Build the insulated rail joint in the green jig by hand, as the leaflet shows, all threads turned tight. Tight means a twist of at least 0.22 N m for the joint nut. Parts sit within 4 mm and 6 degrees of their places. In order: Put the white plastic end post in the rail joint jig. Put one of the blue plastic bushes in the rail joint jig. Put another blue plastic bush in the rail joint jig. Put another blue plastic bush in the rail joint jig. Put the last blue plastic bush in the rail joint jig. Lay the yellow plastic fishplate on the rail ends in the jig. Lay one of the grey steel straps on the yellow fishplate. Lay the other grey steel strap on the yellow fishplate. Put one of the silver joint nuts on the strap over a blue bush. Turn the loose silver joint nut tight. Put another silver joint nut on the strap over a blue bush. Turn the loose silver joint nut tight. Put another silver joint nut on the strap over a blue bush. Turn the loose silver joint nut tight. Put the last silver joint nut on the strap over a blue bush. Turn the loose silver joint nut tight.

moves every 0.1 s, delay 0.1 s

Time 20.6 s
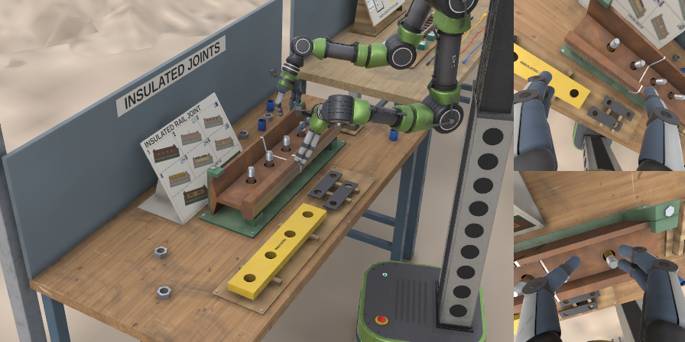C533 R530809840501599514566489574054t500464645i512535647m488534647e627757842 L535788737453586520505480598126t500575645i512426647m488426647e640761736

R526494560501507500500
R529494559501507500500
R532495558502507500500
R534495556502506500500
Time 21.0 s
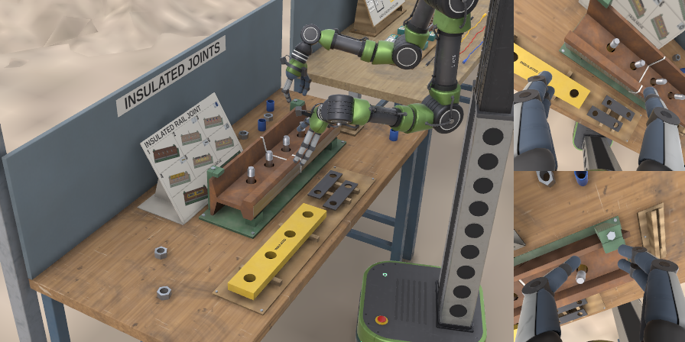C533 R539807862502599515572489568054t500464645i512535647m488534647e634758846 L535788737454586520505480598126t500575645i512426647m488426647e640761736

R537496554502506500500
R539496552502506501500
R542497551502506501500
R544498549502505502500
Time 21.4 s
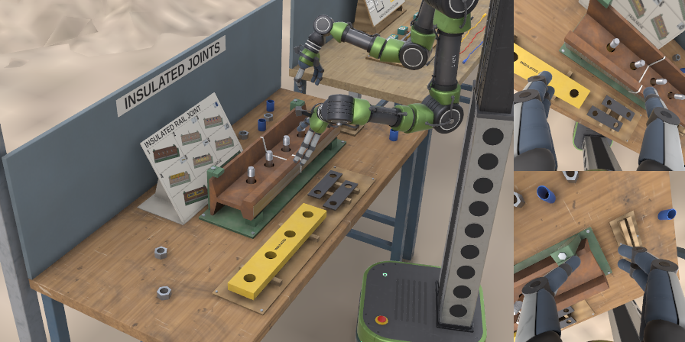C533 R552805881502599516577488562054t500464645i512535647m488534647e642760848 L535788737454586520505480598126t500575645i512426647m488426647e640761736

R546500547502504502500
R548501545502504503500
R550503543503503504500
R551506541504502505500
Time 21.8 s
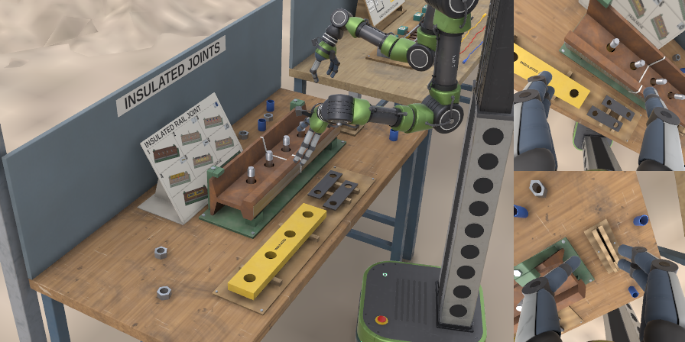C533 R569805899499598518581490558054t500464645i512535647m488534647e649761846 L535788737453586520505480598126t500575645i512426647m488426647e640761736

R551511540505501507500
R549516539506500510500
R544525537508498513500
R536533535511496515500
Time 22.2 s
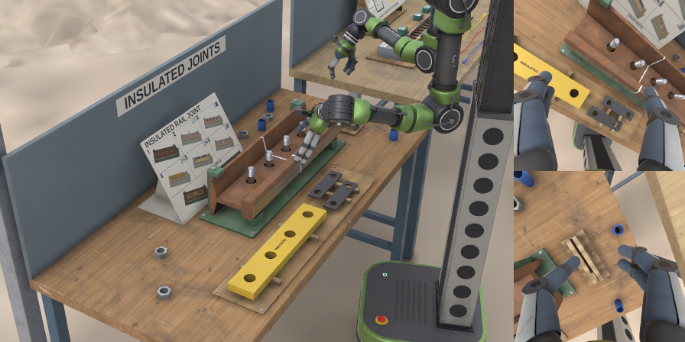C533 R586810913489597524582496557054t500464645i512535647m488534647e656761841 L535788737453586520505480598126t500575645i512426647m488426647e640761736

R524541531513496515500
R513546527515496515500
R505548521516496513500
R501547516515497510500
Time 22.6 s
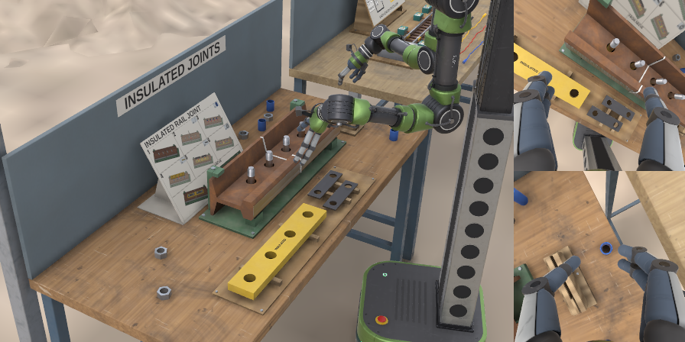C533 R594825925470588537579502561054t500464645i512535647m488534647e657761837 L535788737454586520505480598126t500575645i512426647m488426647e640761736

R500539510511498506500
R500529504507499503500
R500516501
hold
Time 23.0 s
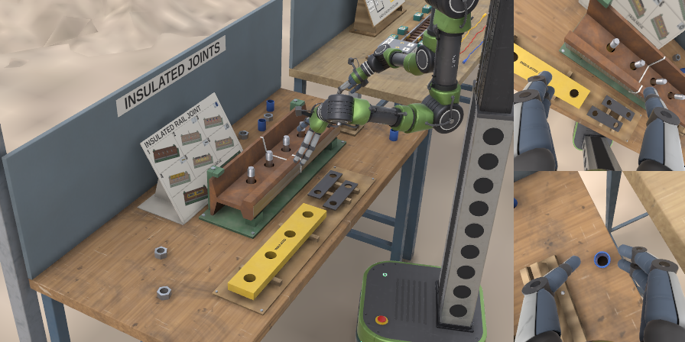C533 R593838929462580547578500563054t500464645i512535647m488534647e656761839 L535788737454586520505480598126t500575645i512426647m488426647e640761736

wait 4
R501500499
hold
hold
R501506501
R501514503t500504500i500495500m500495500
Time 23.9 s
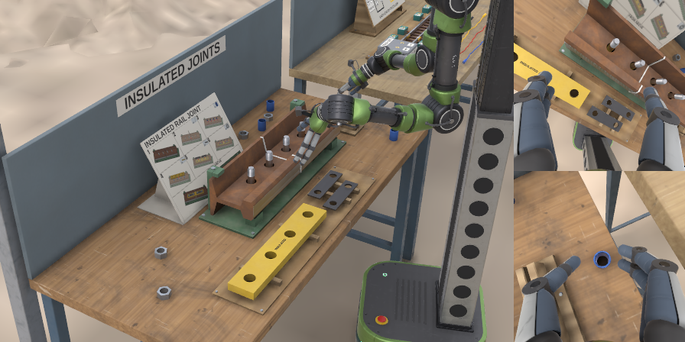C533 R593839928462580547578500563054t500464645i512535647m488534647e656761839 L535788737454586520505480598126t500575645i512426647m488426647e640761736

R501521504t500505500
R501524502t500505500i500495500
R501523501t500502499i500498499m500498499
R501519499t500505499i500495499m500495499
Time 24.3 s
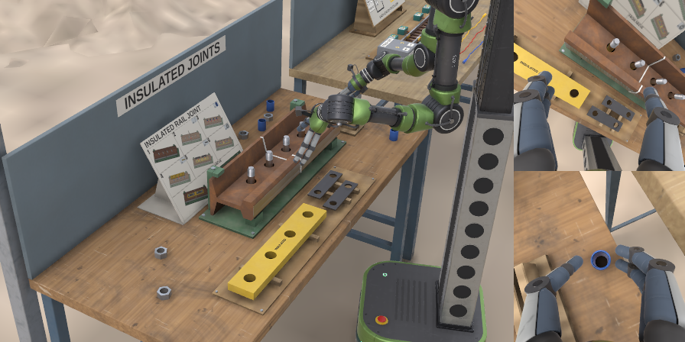C533 R593846930462580547578500563046t500468645i512531647m488530647e654761843 L535788737454586520505480598126t500575645i512426647m488426647e640761736

R501511500t500501500i500498500m500498500
Rt500504500i500497500m500497500
Rt500499500i500501500m500502500
R501500499t500503500i500496500m500496500
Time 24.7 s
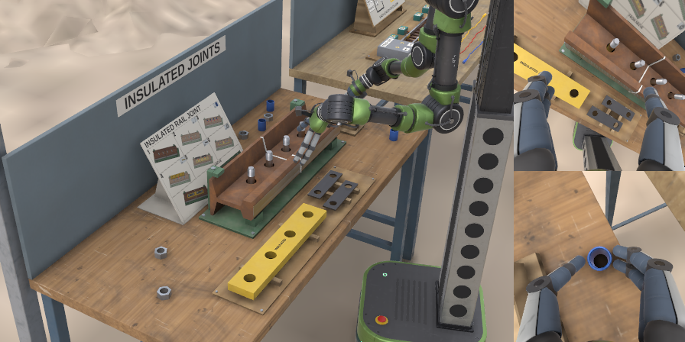C533 R593851930462580547578500563040t500471645i512527647m488527646e653761846 L535788737454586520505480598126t500575645i512426647m488426647e640761736

Rt500504500i500495500m500495500
hold
Rt500504501i500495500m500495500
Rt500504501i500495500m500495500
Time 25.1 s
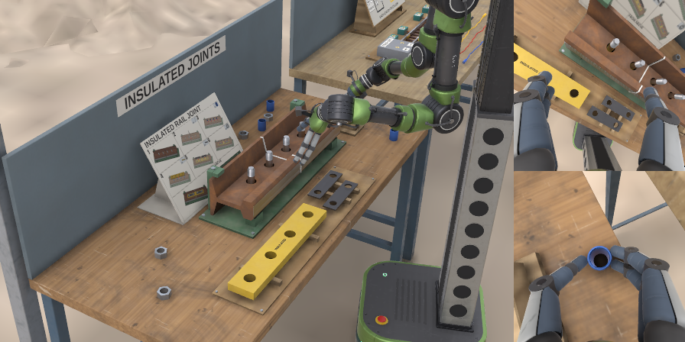C533 R593851930462580547578500563032t500475645i512523646m488523646e653761846 L535788737454586520505480598126t500575645i512426647m488426647e640761736

Rt500504500i500495500m500495500
Rt500502500i500499500m500499500
Rt500505498i500497499m500498499
Rt500508497i500494498m500495498
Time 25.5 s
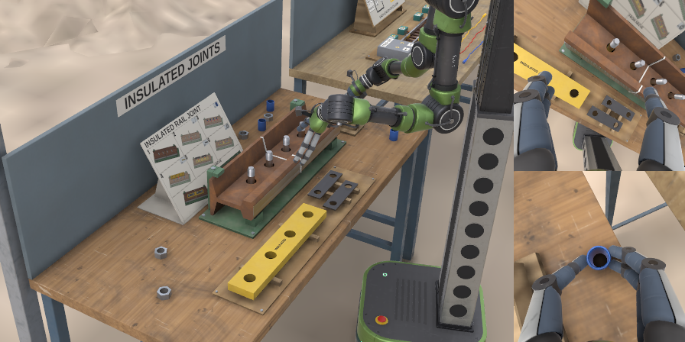C533 R593851930462580547578500563028t500476646i512521647m488521647e653761846 L535788737454586520505480598126t500575645i512426647m488426647e640761736

Rt500509497m500494498
Ri500492498m500493498
hold
Rm500493498
hold
Rt500506498i500494498m500495498
hold
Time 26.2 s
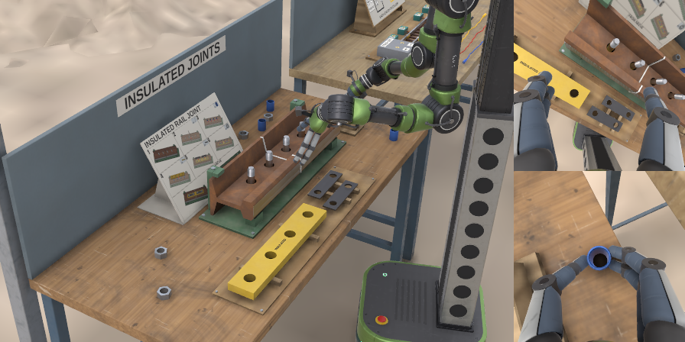C533 R593851929462580547578500563026t500477645i512521647m488520646e653761846 L535788737454586520505480598126t500575645i512426647m488426647e640761736

R501497500m500495499
R500487500500499501500m500496499
R498475498
R490463494500496501500
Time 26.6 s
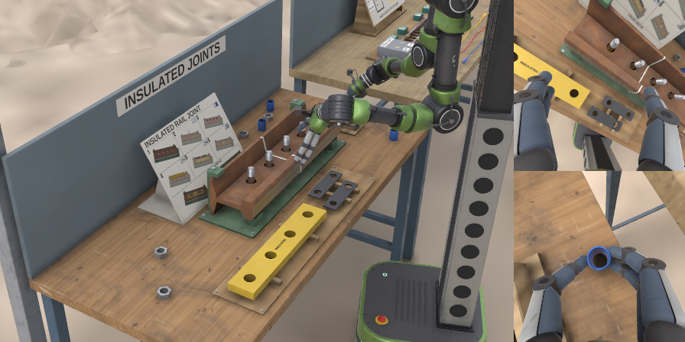C533 R593849930462580547577500563027t500477645i512521647m488520646e654761845 L535788737454586520505480598126t500575645i512426647m488426647e640761736

R480455489500494500500
R470452482500491500500
R464452477500490500500
R461455472500488500500t500507498m500494498
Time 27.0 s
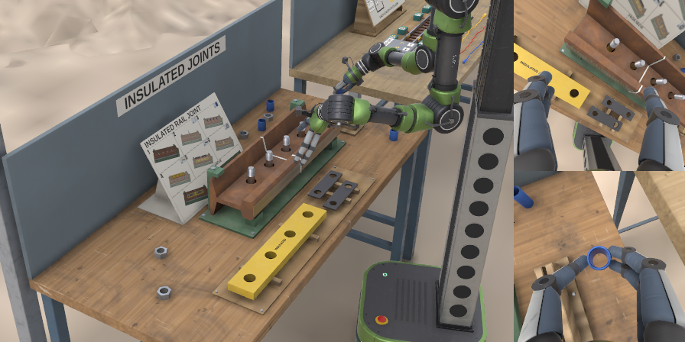C533 R585833925458580543572500569027t500477645i512521647m488520646e656761840 L535788737453586520505480598126t500575645i512426647m488426647e640761736

R460457469500487500500t500508498i500493498
R461460465500487500500t500509498i500492498m500493498
R463462462500487501500
R466463458499487501500
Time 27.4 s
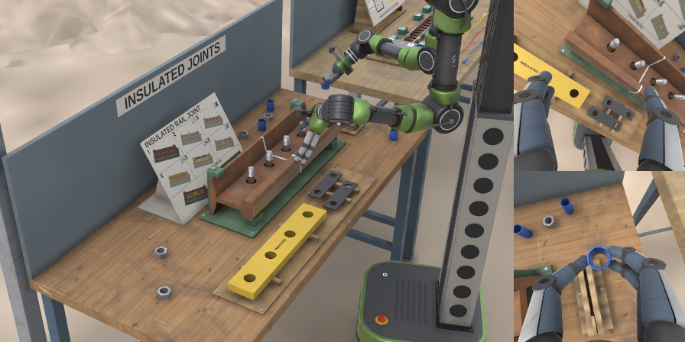C533 R570818913453580537561499579026t500477645i512521647m488520646e658761838 L535788737454586520505480598126t500575645i512426647m488426647e640761736

R467463456499487501500
R469464453500487500500
R471466452500487500500
R475467450500487500500
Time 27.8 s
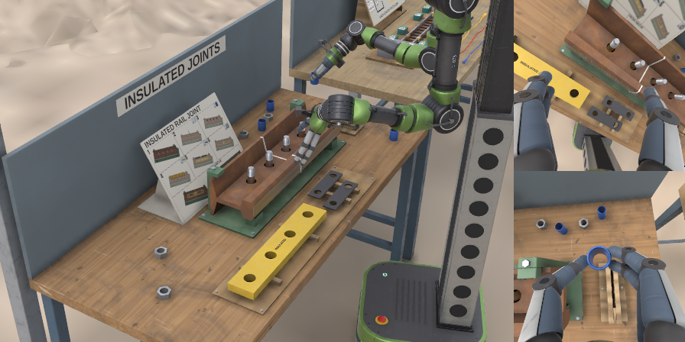C533 R558805897448580529548499588026t500477645i512521647m488520646e659761838 L535788737453586520505480598126t500575645i512426647m488426647e640761736

R477467448500487500500
R480467446500487500500
R483468445500487501500
R487469443499487501500
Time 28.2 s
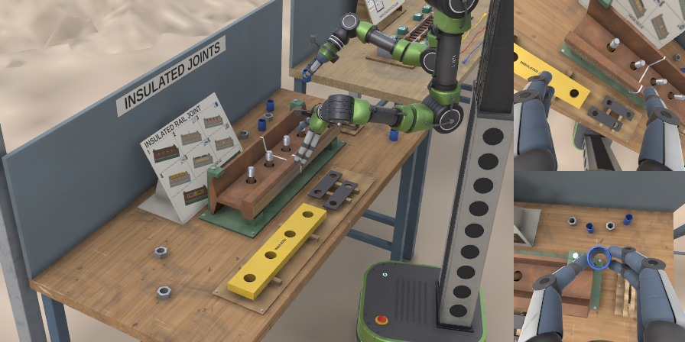C533 R549793878444580521533499594026t500477645i512521647m488520646e659761839 L535788737454586520505480598126t500575645i512426647m488426647e640761736

R490470442499487501500
R493470442499487500500
R496471442500487500500
R499473445500487500500
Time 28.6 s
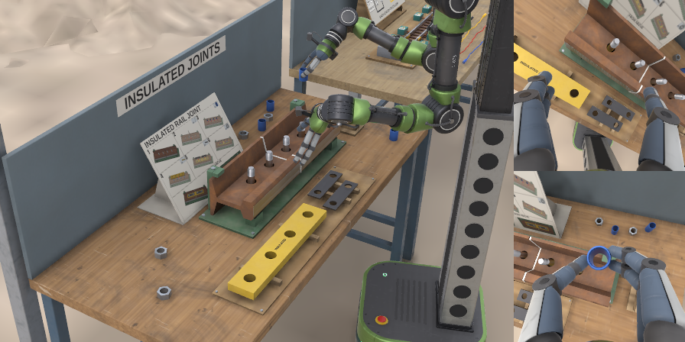C533 R545782857441580512518499598026t500477645i512521647m488520646e660761840 L535788737453586520505480598126t500575645i512426647m488426647e640761736

R501476450499489501500
R503481461499491501500
R503486471499494500500
R503492484499496500500t500506498i500494498m500496499
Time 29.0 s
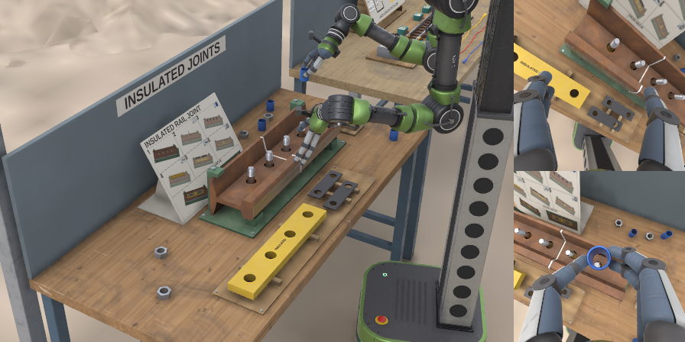C533 R545774840440580504505499600026t500477645i512521647m488520646e659761841 L535788737454586520505480598126t500575645i512426647m488426647e640761736

hold
hold
hold
hold
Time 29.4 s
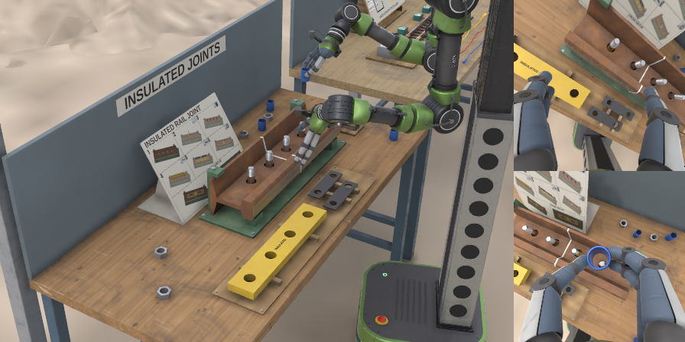C533 R546773837440580502503500600027t500477645i512521647m488520646e659761841 L535788737454586520505480598126t500575645i512426647m488426647e640761736

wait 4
R501501501 L501501500
R501506501e500507500 L501506500e500507500
R501514500e500515500 L501514500e500515500
R502522500e500522500 L501522500e500522500
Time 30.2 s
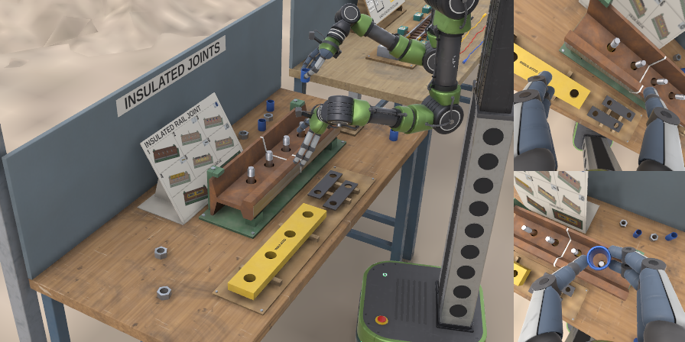C533 R546775837440580502503500600027t500477645i512521647m488520646e659761841 L535790737453586520505480598126t500575645i512426647m488426647e640761736

R501528500e501524500 L501528500e501524500
R501529500e502525500 L501528500e501525500
R501528500e501525500 L501528500e501525500
R502525500e500525500 L501525500e500525500
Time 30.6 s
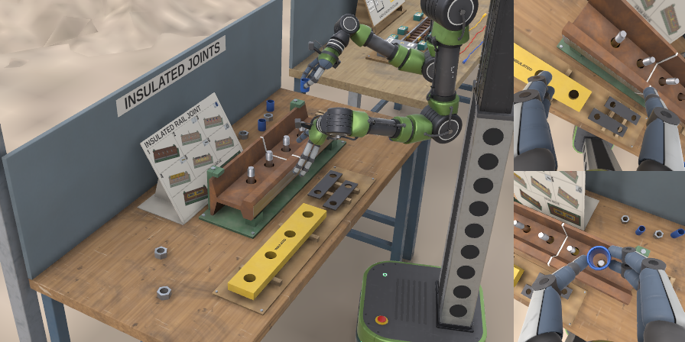C533 R545785837440580502503500600027t500477645i512521647m488520646e659769841 L535799737454586520505480598126t500575645i512426647m488426647e640769736

R502524500e500525500 L501524500e500525500
R501524500e500525500 L501524500e500525500
R501523500e499525500 L501523500e500525500
R501524500e499525500 L501524500e500525500
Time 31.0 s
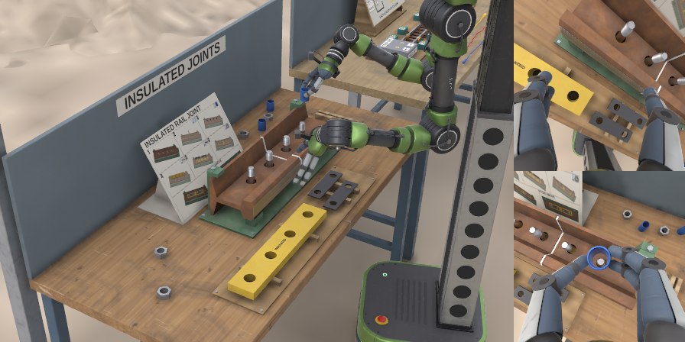C533 R546794837440580502503500600027t500477645i512521647m488520646e660778841 L535809737453586520505480598126t500575645i512426647m488426647e640778736

R501523500e499525500 L501523500e500525500
R501523500e499525500 L501522500e500525500
R501519500e497525500 L501518500e499525500
R501512500e497519500 L501512500e499519500
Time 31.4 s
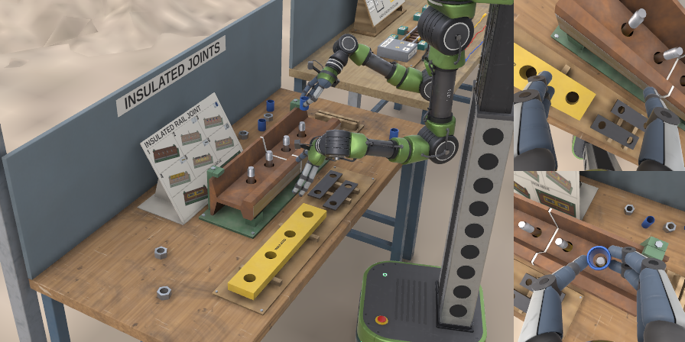C533 R546803837440580502503500600027t500477645i512521647m488520646e659788841 L535817737453586520505480598126t500575645i512426647m488426647e640787736

hold
hold
hold
hold
hold
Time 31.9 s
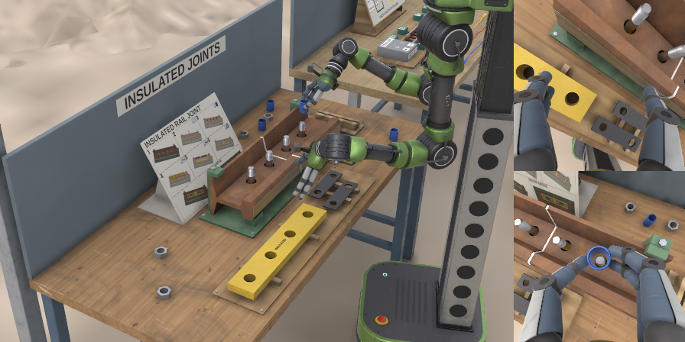C533 R546805837440580502503500600027t500477645i512521647m488520646e659792841 L535819737453586520505480598126t500575645i512426647m488426647e640792736

R499507500
R497515499500499500500
R497521499
R499521499
R501515500
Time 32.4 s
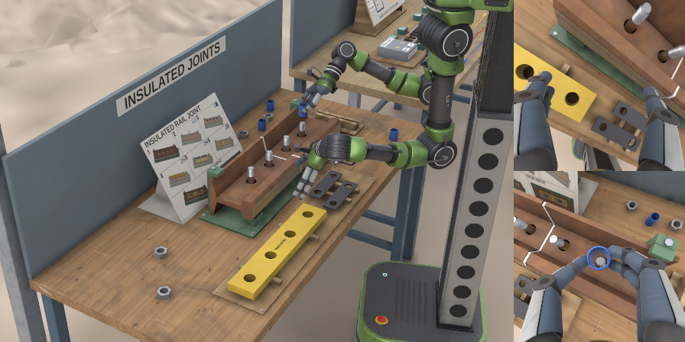C533 R545809837440580501502500600027t500477645i512521647m488520646e659792841 L535820737454586520505480598126t500575645i512426647m488426647e640792736

hold
hold
hold
R500504500500500499500
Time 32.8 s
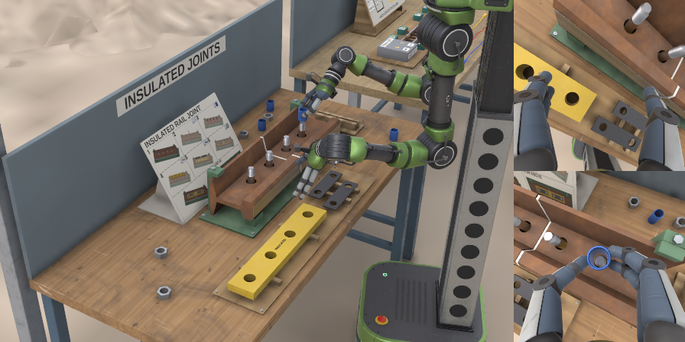C533 R544813837440580501502500600027t500477645i512521647m488520646e660792841 L535819737453586520505480598126t500575645i512426647m488426647e640792736

R499508499500500498500
R500512499500500498500
R501516500
R501523500
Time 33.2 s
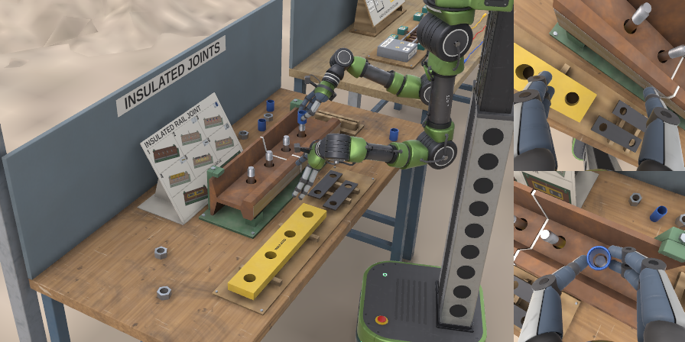C533 R544816837442581501502500600027t500477645i512521647m488520646e660792841 L535820737454586520505480598126t500575645i512426647m488426647e640792736

R501529500
R501530500
R501527500
R501522500
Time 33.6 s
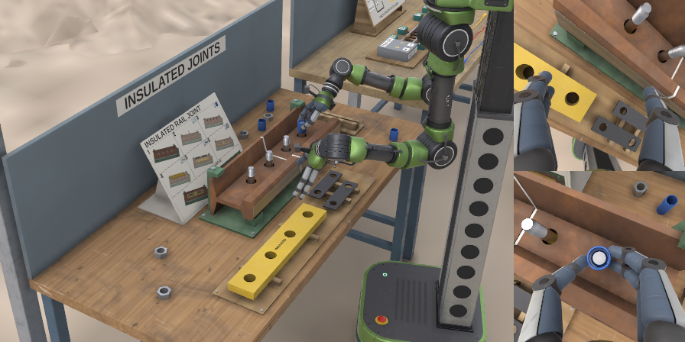C533 R544826837442581501502500600027t500477645i512521647m488520646e661792841 L535820737453586520505480598126t500575645i512426647m488426647e640792736

R501517500t500504499i500495498m500497499
R501510500t500501500i500498500m500499500
Rt500499500i500501500m500501500
R501501501t500498500i500502500m500502500
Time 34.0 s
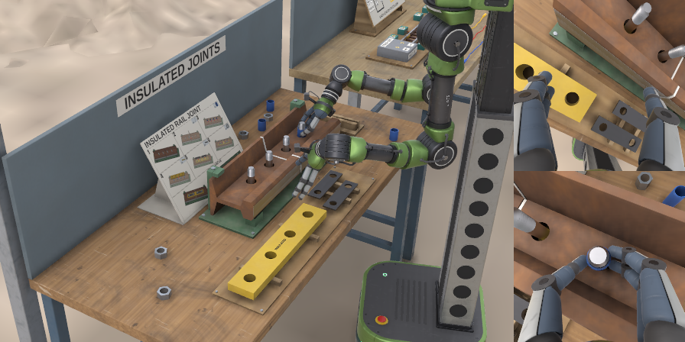C533 R544832837442581501502500600028t500476646i512521647m488520646e662792841 L535820737454586520505480598126t500575645i512426647m488426647e640792736

Rt500497500i500504500m500504500
Rt500496500i500505500m500505500
R501500500t500495500i500506500m500509501
Rt500497500m500510501
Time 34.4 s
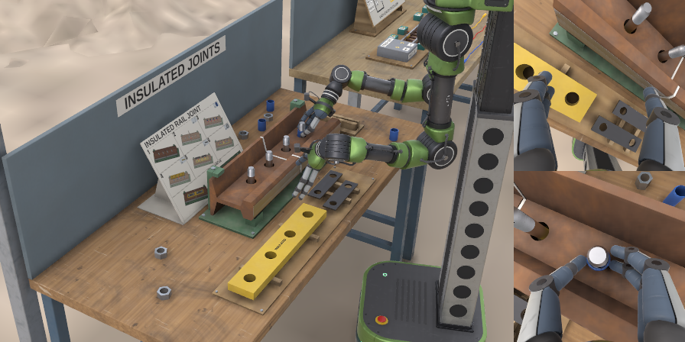C533 R544832837442581501502500600035t500472646i512525647m488522646e662792841 L535820737454586520505480598126t500575645i512426647m488426647e640792736

Ri500503500m500510501
Rm500509501
Rm500507501
hold
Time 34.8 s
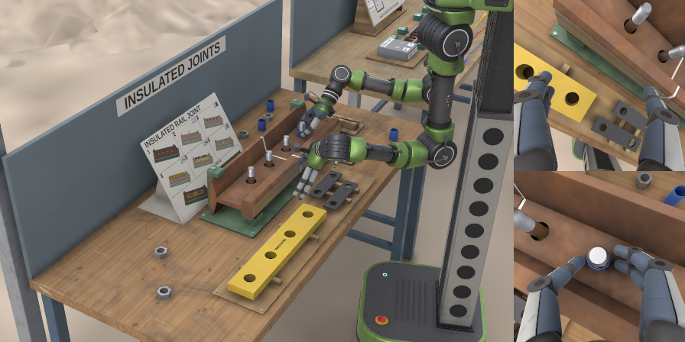C533 R544832837442581501502500600042t500470646i512529647m488530646e662792841 L535820737454586520505480598126t500575645i512426647m488426647e640792736

hold
R501489500
R501477500t500495500i500505500m500508501
R500460501t500494500i500506500m500505500
R500450502m500501500
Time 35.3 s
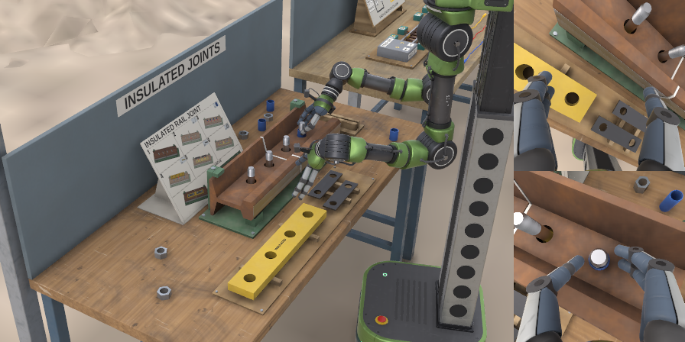C533 R544827837442581501502500600049t500468646i512531647m488536647e662792841 L535820737454586520505480598126t500575645i512426647m488426647e640792736

R495444510500503500500m500498500
R490446520500506501500
R481457533500510501500
R475471543500512502500
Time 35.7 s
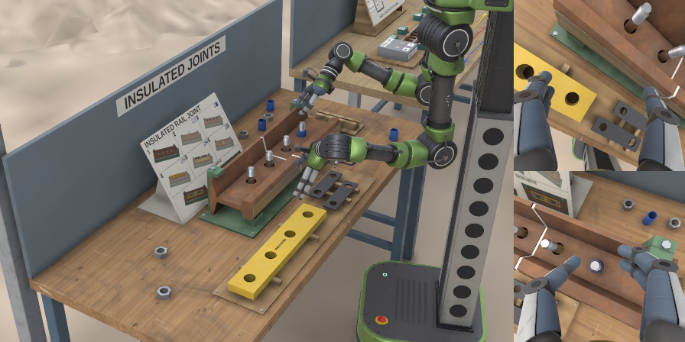C533 R542808841441581504506500600054t500464646i512534647m488536647e657792842 L535820737453586520505480598126t500575645i512426647m488426647e640792736

R471484551500514502500
R471494555500514502500
R472501556500514503500
R474506557500514503500
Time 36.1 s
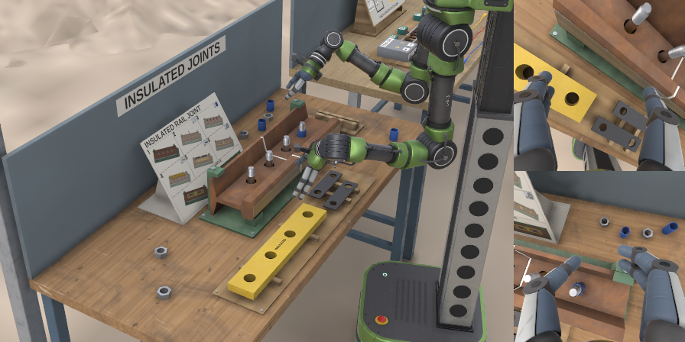C533 R531803860441580513523501597054t500464646i512534647m488535647e645792845 L535820737454586520505480598126t500575645i512426647m488426647e640792736

R476510557501514503500
R478512558501513503500
R481515558501512503500
R484518558501512502500
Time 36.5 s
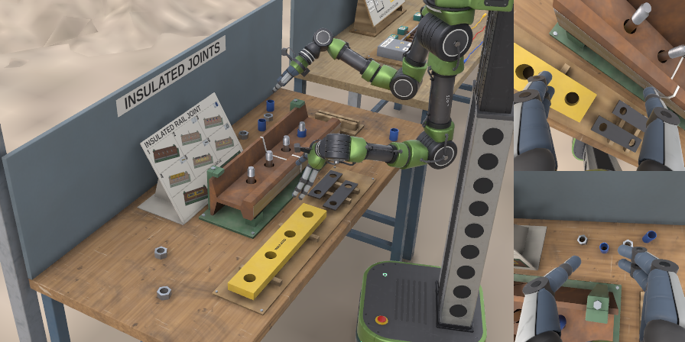C533 R522806881441578523538502592054t500464646i512534647m488535647e637790850 L535820737453586520505480598126t500575645i512426647m488426647e640792736

R487521558501512502500
R490523558501512502500
R494525557502512502500
R496528556502511502500
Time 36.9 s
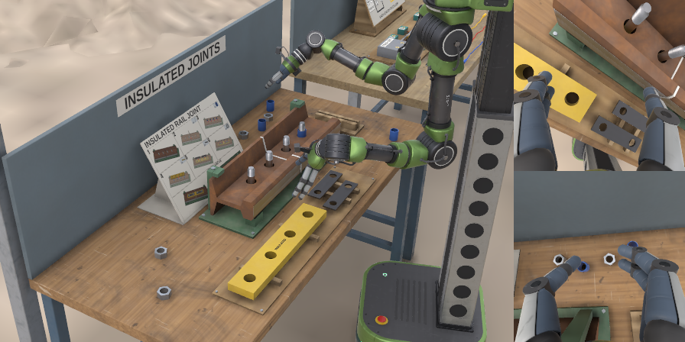C533 R517814902444576532551502586054t500464646i512534647m488535647e631788856 L535820737453586520505480598126t500575645i512426647m488426647e640792736

R499532553502510501500
R502536550502510501500 L501499500
R504539541502508500500
R504540530502506500500
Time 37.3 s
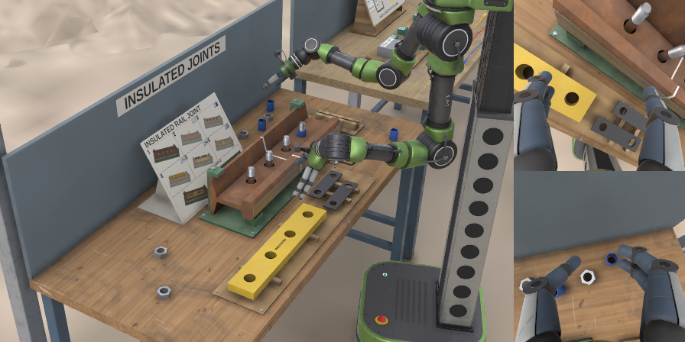C533 R516826922447575540562501578054t500464646i512534647m488535647e627786862 L535819737453586520505480598126t500575645i512426647m488426647e640792736

R504534517501504500500
R503527507
R502515501
hold
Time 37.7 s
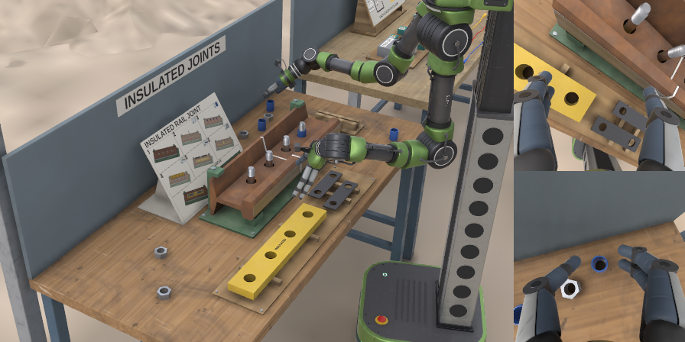C533 R517839928449575543565500576054t500464646i512534647m488535647e625785865 L535819737453586520505480598126t500575645i512426647m488426647e640792736

hold
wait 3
R500498499
hold
hold
